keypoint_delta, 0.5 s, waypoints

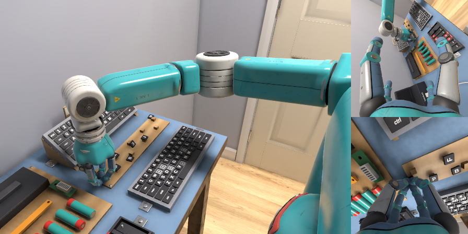R -165 477 429, 0 100 0, 100 0 -10, 0, tips 0 -6 124, 7 0 124, 0 6 124, -8 0 124. L -213 240 128, 12 53 84, 89 31 -33, 126, tips 0 73 123, 73 0 123, 0 -73 123, -73 0 123. Base. Camera 501, 1 58 82, 100 -2 0

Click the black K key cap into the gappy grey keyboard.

R503470501486500510516499491t500491499i508500499m500509499r492500499 L500500500 B500500500
